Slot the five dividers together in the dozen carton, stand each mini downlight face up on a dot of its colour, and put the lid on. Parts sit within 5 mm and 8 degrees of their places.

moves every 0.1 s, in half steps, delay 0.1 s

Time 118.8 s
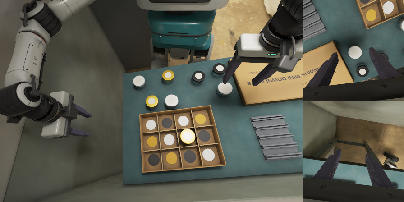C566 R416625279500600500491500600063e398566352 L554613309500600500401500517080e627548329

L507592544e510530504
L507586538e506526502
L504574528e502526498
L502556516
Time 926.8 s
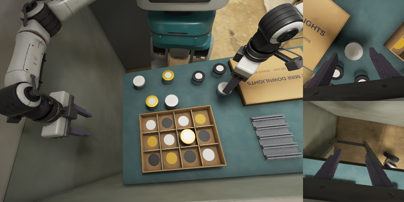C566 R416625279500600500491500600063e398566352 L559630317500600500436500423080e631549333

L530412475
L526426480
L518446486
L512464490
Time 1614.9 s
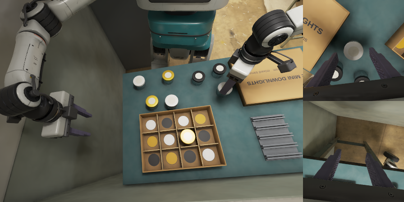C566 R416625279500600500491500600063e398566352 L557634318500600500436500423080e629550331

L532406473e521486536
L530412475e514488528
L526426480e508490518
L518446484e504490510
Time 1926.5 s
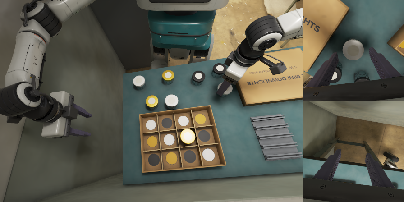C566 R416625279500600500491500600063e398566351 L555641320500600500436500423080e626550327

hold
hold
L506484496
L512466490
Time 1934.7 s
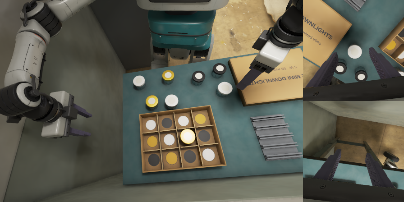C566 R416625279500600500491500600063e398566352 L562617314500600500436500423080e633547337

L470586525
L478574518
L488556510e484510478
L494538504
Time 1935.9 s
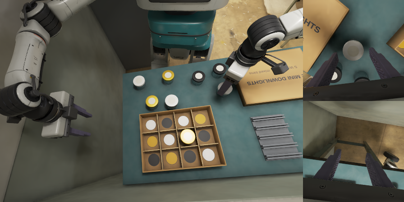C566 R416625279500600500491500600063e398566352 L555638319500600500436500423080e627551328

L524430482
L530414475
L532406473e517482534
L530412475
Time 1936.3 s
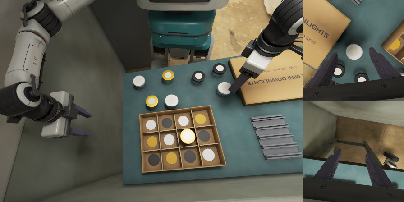C566 R416625279500600500491500600063e398566352 L561622315499600500436499423080e633549335

L526426480
L520446486
L512464490
L506482494
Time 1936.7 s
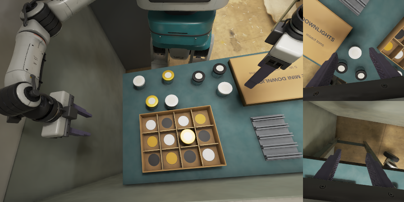C566 R416625279500600500491500600063e398566352 L566607311499600500436499423080e635547340

hold
hold
hold
L492516506
L486534512
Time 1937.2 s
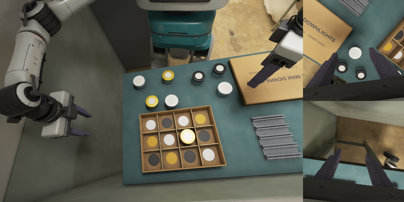C566 R416625279500600500491500600063e398566352 L567606310500600500436500423080e635546340

L478554518
L470570525e486500480
L464584529500500500500
L464590529
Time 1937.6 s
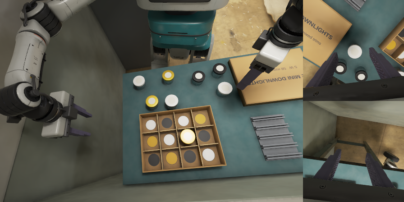C566 R416625279500600500491500600063e398566352 L562617314500600500436500423080e633547337

L472586524
L480574518
L488556510e484510478
L494540504
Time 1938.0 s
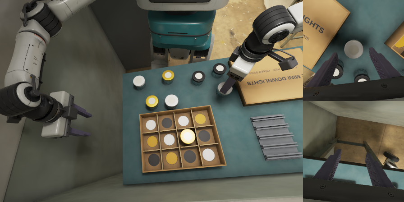C566 R416625279500600500491500600063e398566351 L556635319501600500436500423080e628550329

L498520500
hold
hold
hold
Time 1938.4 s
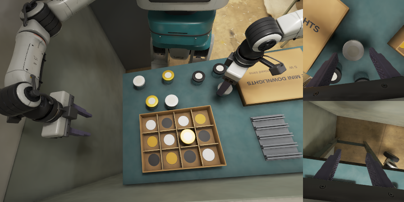C566 R416625279500600500491500600063e398566352 L555641320500600500436500423080e626551327

hold
L504484496
L510468492
L518448486
L524430480
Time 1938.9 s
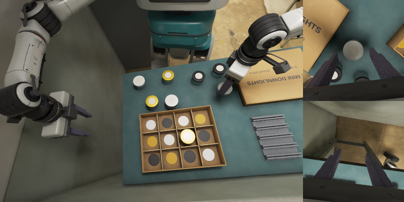C566 R416625279500600500491500600063e398566352 L556637319500600500436500423080e628550329

L528414476
L532406473e521484536
L530412475e512482528
L526424480
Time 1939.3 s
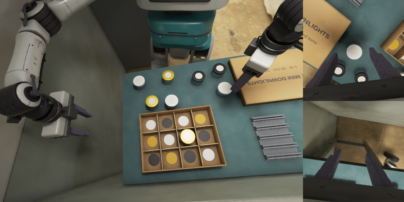C566 R416625279500600500491500600063e398566352 L562619314499600500436499423080e634548337

L520444484
L512464490
L506482496
hold
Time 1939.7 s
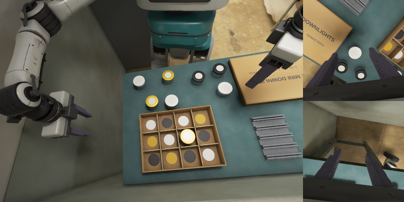C566 R416625279500600500491500600063e398566352 L566606311499600500436500423080e635546340

hold
hold
L492516504
L486534510
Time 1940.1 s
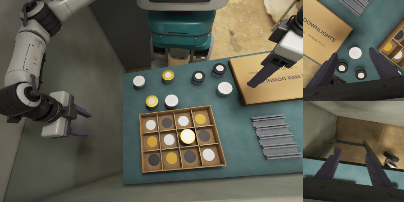C566 R416625279500600500491500600063e398566352 L566606310500600500436500423080e635546340

L478554518
L470570525e486500480
L466584529
L464592529
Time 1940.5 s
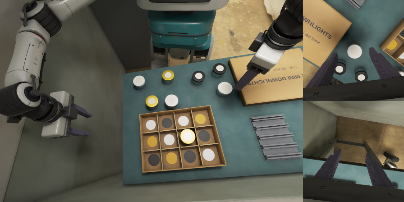C566 R416625279500600500491500600063e398566352 L561619315501600500436500423080e633546337

L470586525
L478574518
L488556510e482508478
L494540506e490506486
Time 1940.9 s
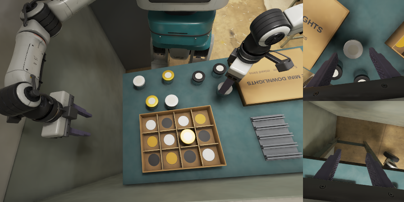C566 R416625279500600500491500600063e398566351 L555637320501600500436501423080e627549329

L498520502
L500506500
hold
hold
L506484496
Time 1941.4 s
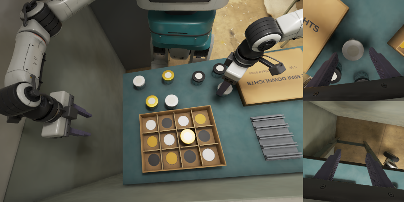C566 R416625279500600500491500600063e398566351 L555641320500600500436500423080e626550327

L512466490
L518446484
L522430480
L528414476
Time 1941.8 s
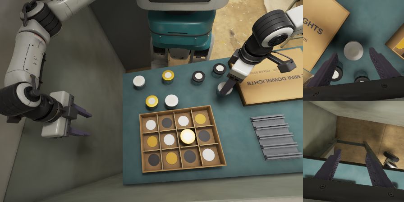C566 R416625279500600500491500600063e398566352 L557634318500600500436500423080e629549331

L532406473
L530412477e512484528
L526426480e506482520
L520444484
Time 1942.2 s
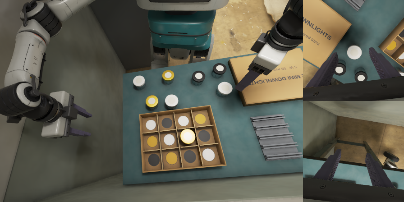C566 R416625279500600500491500600063e398566352 L563615313499600500436499423080e634547339

L512464490
L506482496
hold
hold
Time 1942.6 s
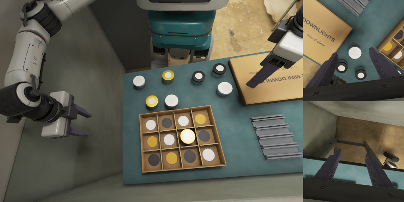C566 R416625279500600500491500600063e398566352 L566606310500600500436500423080e635545341

hold
L494516504
L486534510
L478554518
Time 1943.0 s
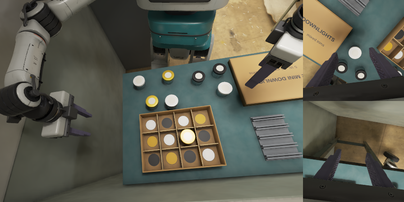C566 R416625279500600500491500600063e398566352 L565608311500600500436500423080e635546340

L470570525
L466584529e477502470
L464590529
L470586525
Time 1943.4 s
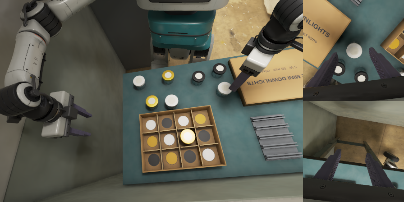C566 R416625279500600500491500600063e398566352 L559624316501600500436500423080e632546335

L480574518
L488556510
L494538504
L498520502
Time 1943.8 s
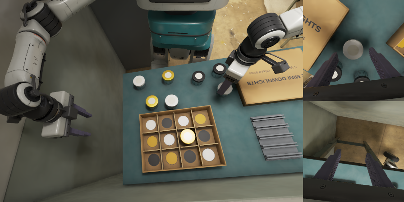C566 R416625279500600500491500600063e398566351 L555639320500600500436500423080e626550328

hold
hold
hold
hold
L506486496
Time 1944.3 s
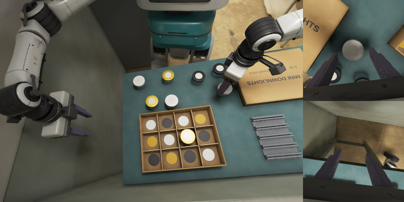C566 R416625279500600500491500600063e398566352 L555641320500600500436500423080e626551327

L512468490
L518446484
L524430482
L528414478
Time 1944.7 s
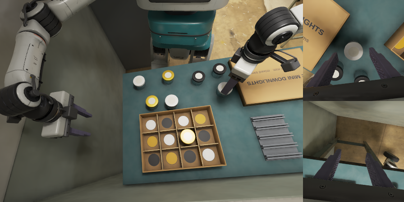C566 R416625279500600500491500600063e398566352 L558632317500600500436500423080e629550331

L532406473
L530412475
L526424480
L518444484e500482510
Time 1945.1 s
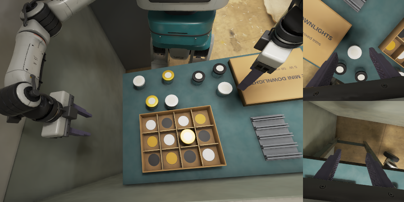C566 R416625279500600500491500600063e398566352 L564613312499600500436499423080e634548338

L512464490
L506482494
hold
hold
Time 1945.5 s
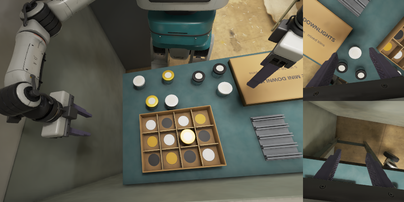C566 R416625279500600500491500600063e398566352 L566606310500600500436500423080e635546340

hold
L494516506
L486534512
L478554518
L470570525
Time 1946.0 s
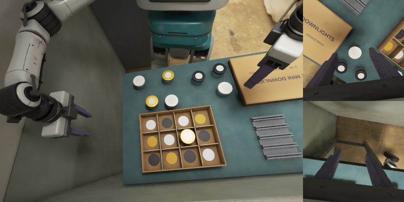C566 R416625279500600500491500600063e398566352 L565609311500600500436500423080e634546339

L466586529
L466592529500500500500e473504464
L472586524
L478574518
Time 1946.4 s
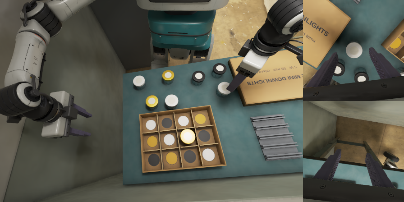C566 R416625279500600500491500600063e398566352 L558627317501600500436501423080e630548333

L486556510
L494538504
L498518502
L500506500
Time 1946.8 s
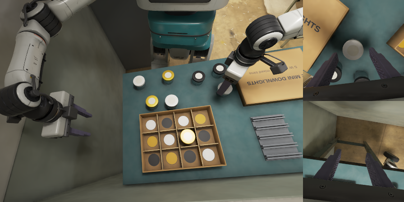C566 R416625279500600500491500600063e398566351 L555640320501600500436500423080e626551327

hold
hold
L506484496
L512466492
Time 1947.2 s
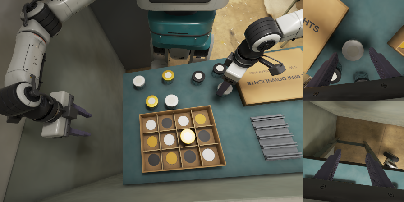C566 R416625279500600500491500600063e398566351 L555641320500600500436500423080e626551327

L518446486
L524430480e523486534
L530414475e523482538
L532406473e521484536
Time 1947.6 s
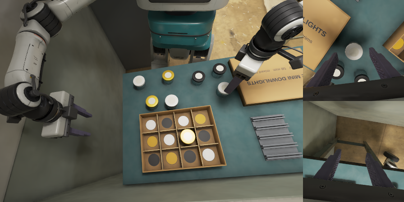C566 R416625279500600500491500600063e398566351 L559627316500600500436500423080e631549333

L528412476e514488526
L526426480e508488518
L520444484
L512464490
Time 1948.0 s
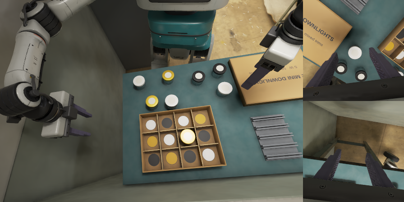C566 R416625279500600500491500600063e398566352 L565609311500600500436500423080e635547339

L506484496
L502494498
hold
hold
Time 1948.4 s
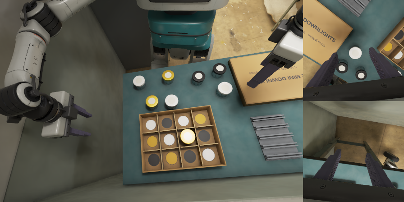C566 R416625279500600500491500600063e398566352 L566606310500600500436500423080e635546340

L494516504
L486534510
L478554518
L470570525
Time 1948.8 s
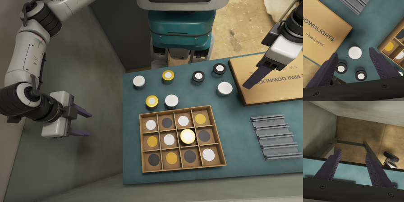C566 R416625279500600500491500600063e398566352 L564611312500600500436500423080e634546339

L466584529e482504472
L466592529e477506466
L470586525e475512464
L478574518e477514468
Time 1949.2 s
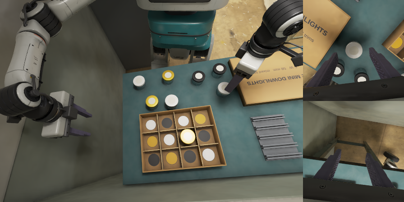C566 R416625279500600500491500600063e398566352 L557629318501600500436501423080e630547333

L488556510e486514478
L494538506
L498520502
hold
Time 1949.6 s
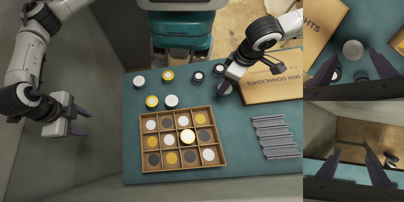C566 R416625279500600500491500600063e398566351 L555641320501600500436500423080e626550327

hold
hold
hold
L506484496
L512468492
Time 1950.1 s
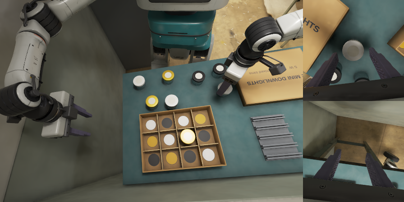C566 R416625279500600500491500600063e398566351 L555640320500600500436500423080e626551327

L518448486
L524430480
L528414476
L532406473e521484536
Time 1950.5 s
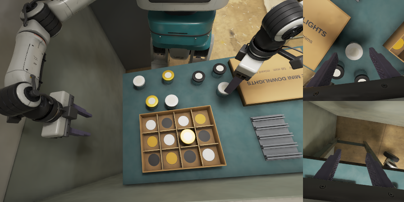C566 R416625279500600500491500600063e398566351 L559627316500600500436500423080e631549333

L530412475e517482530
L524424480
L518444484
L512464490
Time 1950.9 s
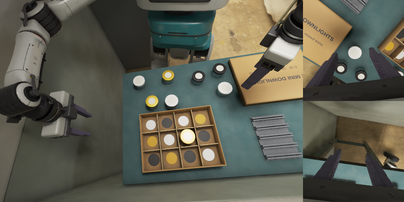C566 R416625279500600500491500600063e398566352 L565609311500600500436500423080e635547340

L506482496
L504494498500500500500
hold
hold
